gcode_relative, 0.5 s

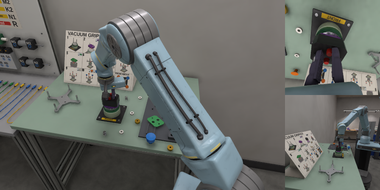R 581 -249 117, 2 -1 -100, 69 72 1, 19. Base. Camera 149 261 651, 35 -70 -62, -89 -46 2

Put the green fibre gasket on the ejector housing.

G91 G1 X-5.4 Y0.7 Z31.2 A0.7 B-0.4 C0.2 S58.5
